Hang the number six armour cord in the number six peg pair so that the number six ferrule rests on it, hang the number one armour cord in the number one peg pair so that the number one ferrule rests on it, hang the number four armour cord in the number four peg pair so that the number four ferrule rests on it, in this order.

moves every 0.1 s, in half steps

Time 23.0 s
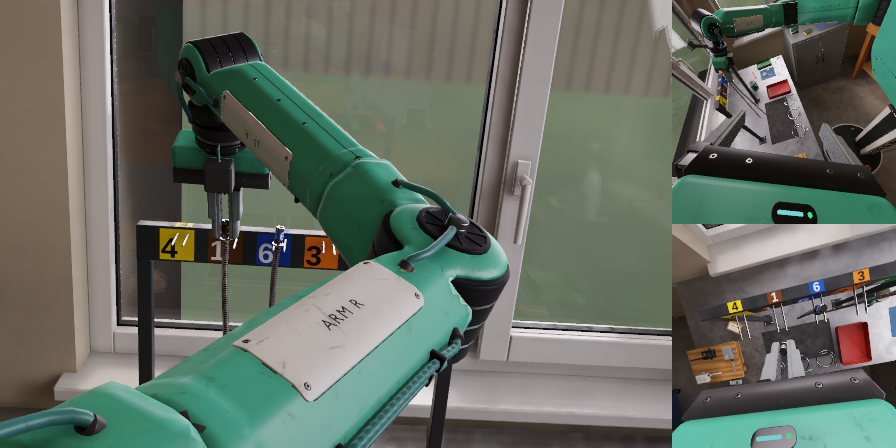C519 R474583470500596530600500499010e524558380 L378541415582557495469536412110e281581387

hold
hold
hold
hold
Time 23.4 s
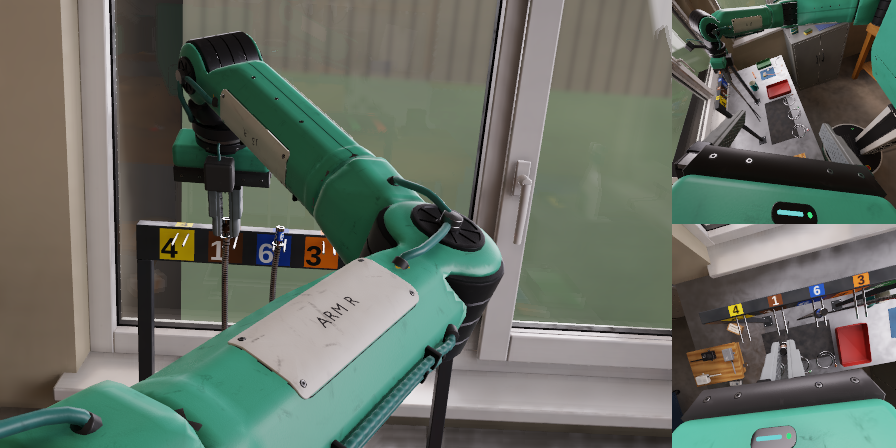C519 R474582471501595530600500499010e523558380 L377541415582557495469536412110e281581387

hold
hold
hold
hold
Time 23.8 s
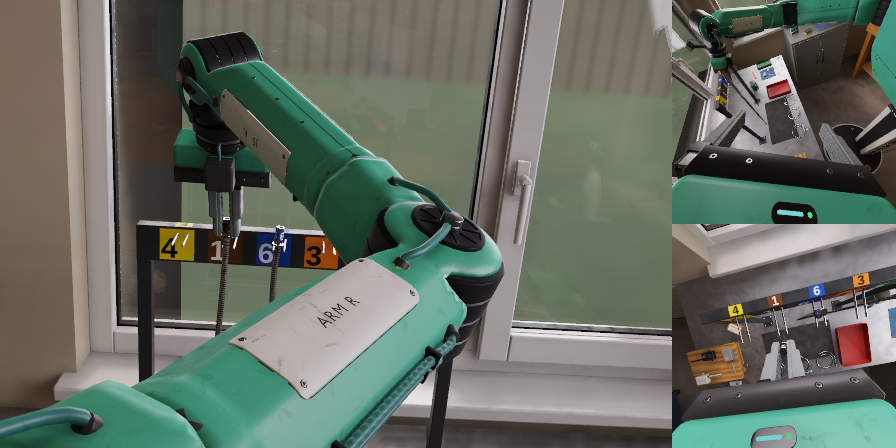C519 R474583471500595530600500499010e523558380 L377541415582557495469536412110e281581387

hold
hold
hold
hold
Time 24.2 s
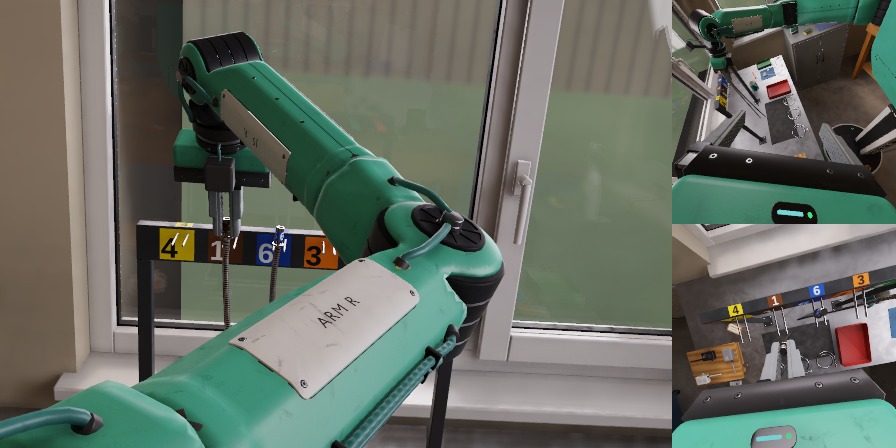C519 R474583471500595530600500499010e523558380 L378541415582557495469536412110e281581387

hold
hold
hold
hold
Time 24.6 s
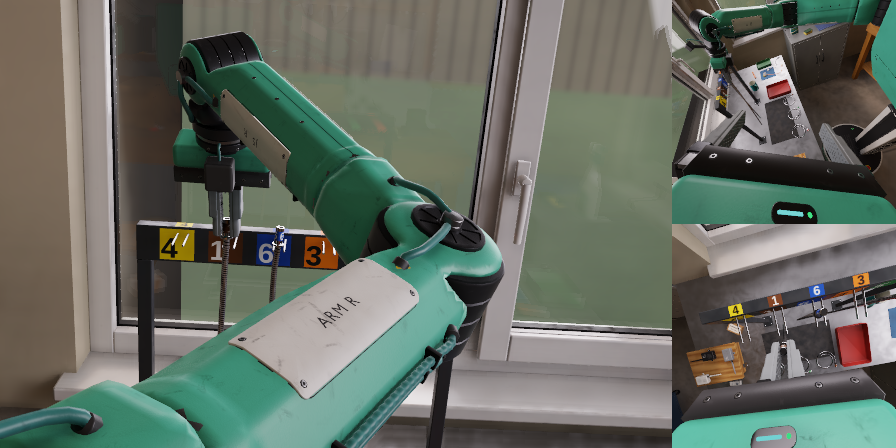C519 R474583471500595530600500499010e523558380 L377541415582557495469536412110e281581387

hold
hold
hold
R503500504
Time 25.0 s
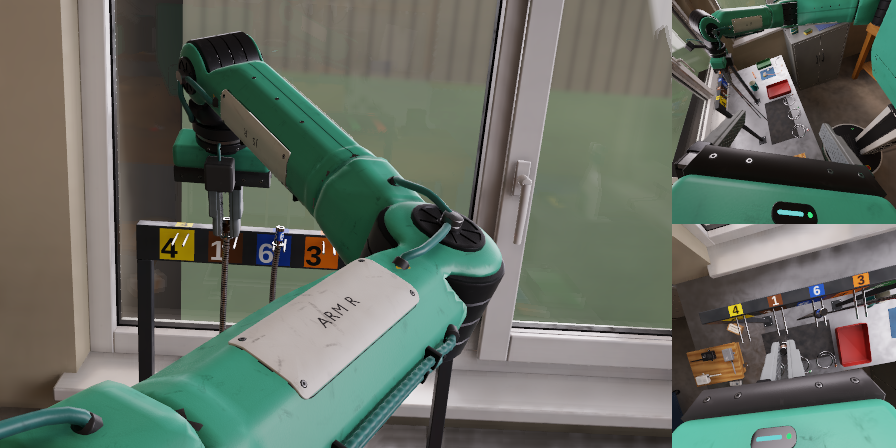C519 R474583471500595530600500499010e523558380 L378541415582557495469536412110e281581387

R501502510
R501504518
R501504524
R500504528
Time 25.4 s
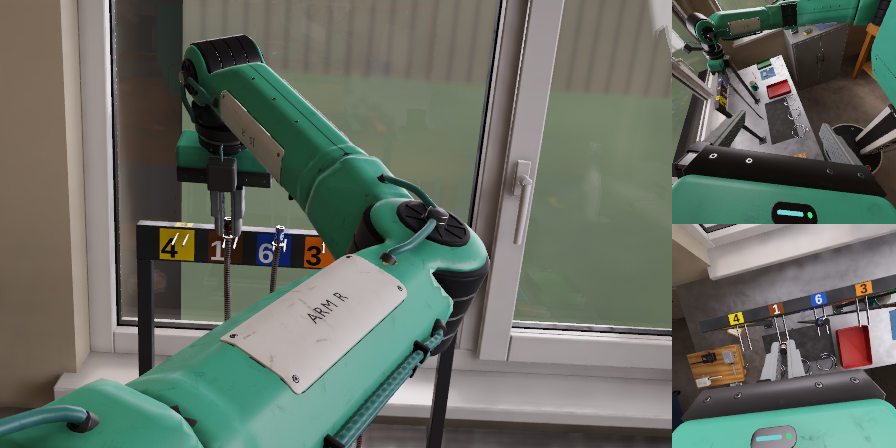C519 R474584475500595530600500499010e520558382 L378541415582557495469536412110e281581387

R500504528
R501508520
R502512512
R503512504
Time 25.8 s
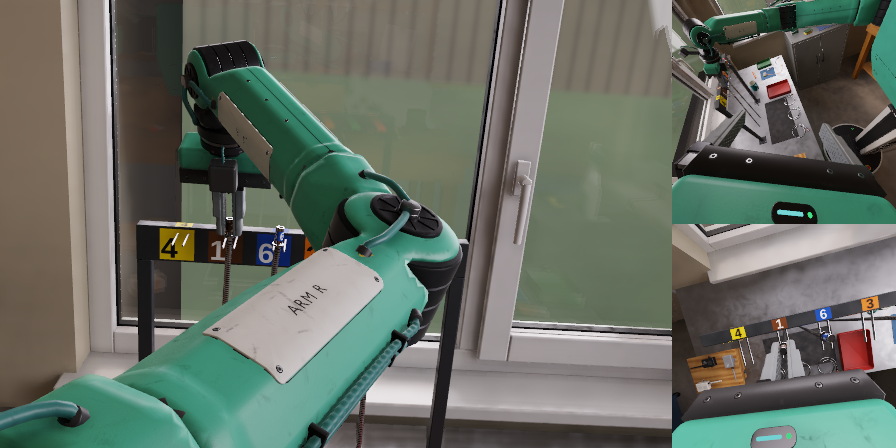C519 R473585480500595530600500499010e516558384 L377541415582557495470536412110e281581387

R502508498
R501504496
hold
hold
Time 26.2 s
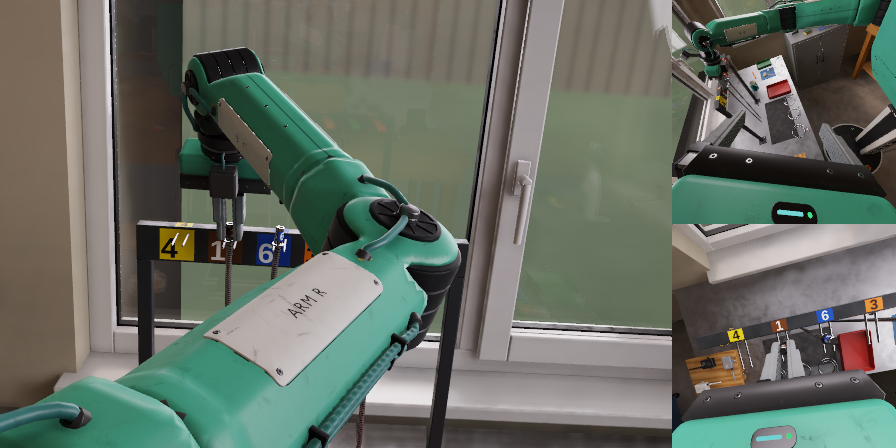C519 R473587481500595530600500499010e516558384 L377541415582557495469536412110e281581387

R501498496
hold
R501498496500500500532
hold
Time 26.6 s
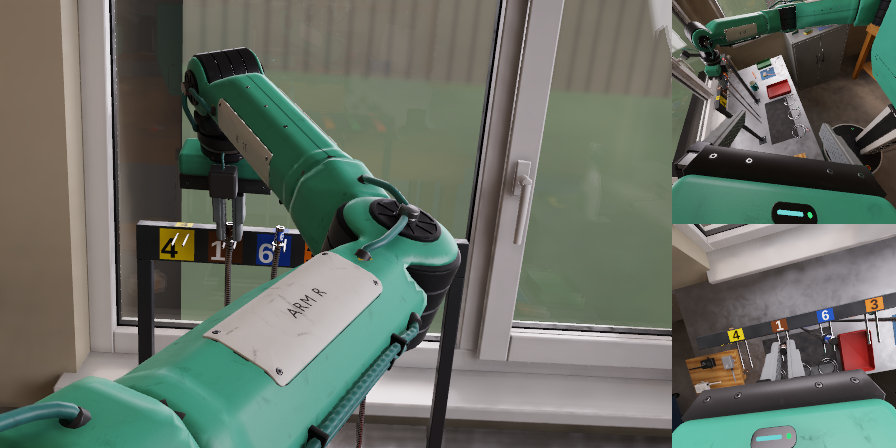C519 R473587481500595530600500499016e516559384 L377541415582557495469536412110e281581387

hold
hold
hold
hold
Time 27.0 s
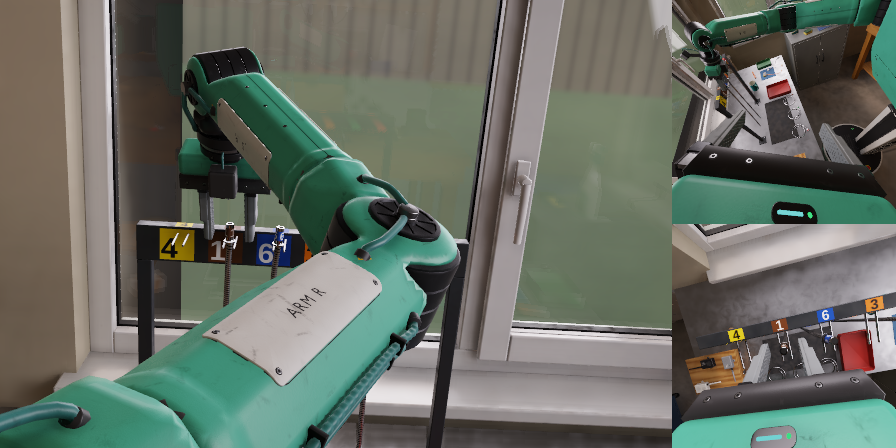C519 R473587481501595530600500499042e516558384 L377541415582557495469536412110e281581387

hold
R503488493
R503474490
R506450483
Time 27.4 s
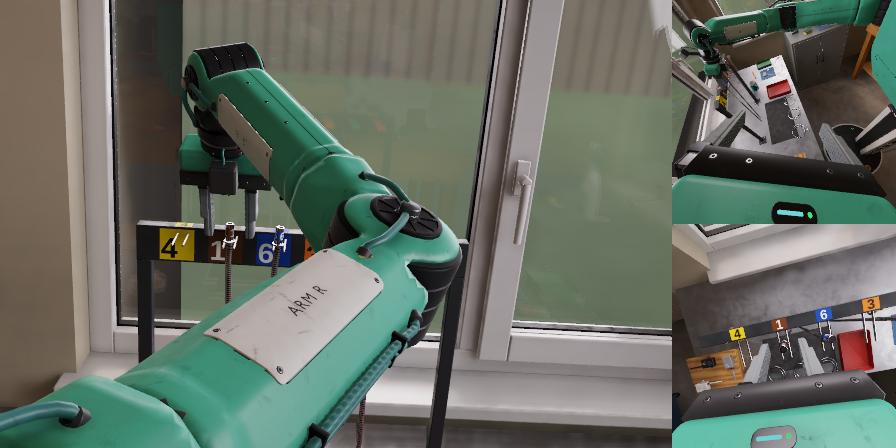C519 R473585480500595530600500499042e516557384 L377541415582557495469536412110e281581387

R517438477502502500500
R549444479502508502500
R583462484504512501500
R602480491504512499500
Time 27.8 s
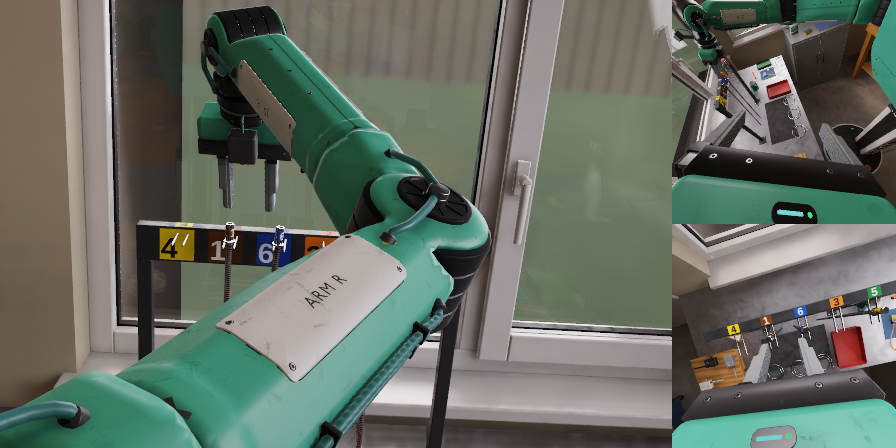C519 R480575477501595531600500495042e522553380 L377541415582556495470536412110e281581387

R609492497504512499500
R607498499504512499500
R603498497506512499500
R596498496506512499500
